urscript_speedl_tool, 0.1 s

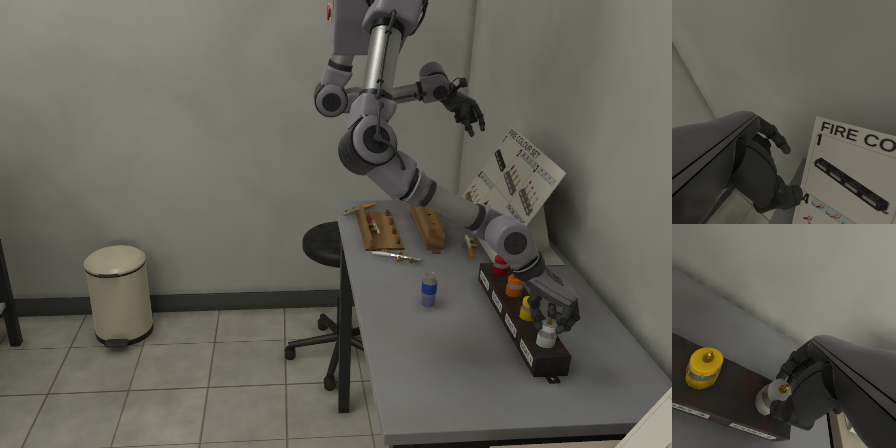R 441 733 1124, 0 100 0, 100 0 -9, 23, tips 14 29 124, 22 68 125, 5 65 125, -11 40 60, -27 38 55. L 438 573 1960, 38 88 -27, -58 0 -81, 28, tips 15 -17 125, 23 -76 126, 5 -43 74, -11 -40 66, -27 -38 59. Base. Camera 826, 1 42 91, 100 -1 0

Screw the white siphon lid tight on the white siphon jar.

speedl(in_tool([0.000, 0.000, 0.000, 0.00, 0.00, 0.00]), a=5) # right
rq_move(233) # right
set_thumb([0.000, 0.000, 0.000]) # right
set_index([0.000, 0.000, 0.000]) # right
set_middle([0.000, 0.000, 0.000]) # right
set_ring([0.000, 0.010, -0.014]) # right
set_little([0.000, 0.010, -0.018]) # right
speedl(in_tool([0.000, 0.000, 0.000, 0.00, 0.00, 0.00]), a=5) # left
rq_move(181) # left
set_thumb([0.000, 0.000, 0.000]) # left
set_index([0.000, 0.000, 0.000]) # left
set_middle([0.000, 0.000, 0.000]) # left
set_ring([0.000, 0.000, 0.000]) # left
set_little([0.000, 0.000, 0.000]) # left
set_base([0.000, 0.000, 0.00])
